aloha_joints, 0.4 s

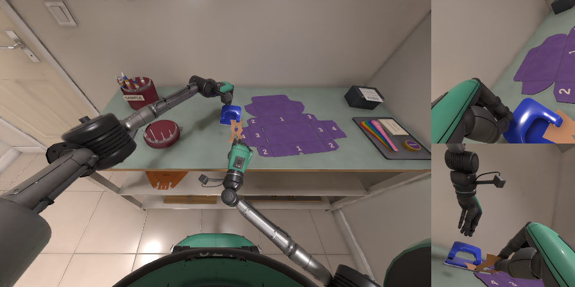R joints 4 16 -47 98 83 64 -63, 490 -79 843, 91 -7 -41, 37 -31 88, 0, tips 14 41 126, 16 53 126, 7 45 63, -10 43 56, -22 42 51. L joints 73 8 -70 50 63 -32 0, 701 -60 882, 23 -20 -95, -75 59 -31, 0, tips 12 -42 122, 22 -48 125, 4 -51 126, -12 -51 122, -27 -53 109. Torso joints 257. Base. Head 0 46. Camera 127 0 1303, 61 0 -79, 0 -100 0
[1.270, 0.140, -1.224, 0.867, 1.099, -0.555, -0.004, 0.00, 0.012, -0.042, 0.122, 0.022, -0.048, 0.125, 0.004, -0.051, 0.126, -0.012, -0.051, 0.122, -0.027, -0.053, 0.109, 0.063, 0.284, -0.815, 1.712, 1.454, 1.109, -1.095, 0.00, 0.014, 0.041, 0.126, 0.016, 0.053, 0.126, 0.007, 0.045, 0.063, -0.010, 0.043, 0.056, -0.022, 0.042, 0.051, 0.257, 0.000, 0.000, 0.000, 0.001, 0.802]

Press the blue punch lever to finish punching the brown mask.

[1.212, -0.007, -1.224, 0.692, 0.630, -0.396, 0.453, 0.00, 0.013, -0.044, 0.122, 0.023, -0.050, 0.125, 0.003, -0.050, 0.125, -0.012, -0.051, 0.122, -0.027, -0.053, 0.109, 0.064, 0.282, -0.816, 1.710, 1.454, 1.110, -1.097, 0.00, 0.017, 0.065, 0.117, 0.020, 0.031, 0.117, 0.007, 0.045, 0.063, -0.010, 0.043, 0.056, -0.021, 0.042, 0.051, 0.257, 0.000, 0.000, 0.000, 0.001, 0.801]
